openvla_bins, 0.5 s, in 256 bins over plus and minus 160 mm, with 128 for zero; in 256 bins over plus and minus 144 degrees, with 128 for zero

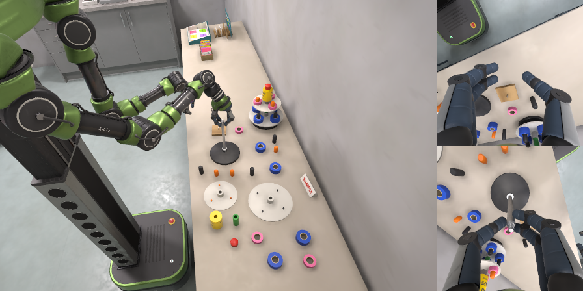R 20 -106 1226, 7 68 73, -95 -19 26, 5, tips 0 -14 144, 12 12 145, -12 4 144. L -159 -206 1452, 7 68 73, 35 -70 62, 40, tips 0 29 145, 12 -28 146, -12 -28 146. Base. Camera 1044, -7 -68 -73

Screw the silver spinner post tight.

129 127 129 125 102 100 11 128 128 128 128 127 128 128 129 129 128 128 128 128 128 128 82 128 128 128 128 128 128 128 128 128 128 128 128
